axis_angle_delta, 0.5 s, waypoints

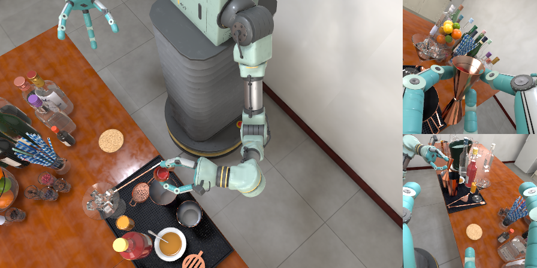R 431 -47 425, 39 83 -40, 78 -53 -33, 142, tips 0 -82 147, 71 41 147, -71 41 147. L 484 368 284, 68 -73 -9, -17 -28 95, 36, tips 0 23 146, 27 -17 147, -20 -10 145. Camera 539 601 1110, -23 -29 -93, -78 62 0

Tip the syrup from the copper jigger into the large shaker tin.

right position: 0.0 0.0 0.0; rotation: 0.56 -0.83 -0.01 0.1
left position: -0.2 -0.4 -2.1; rotation: -0.70 0.71 -0.01 21.5; gripper: 2.0; thumb: 0.0 -0.5 -0.2; index: -0.9 0.7 -0.4; middle: 0.4 0.0 -0.2
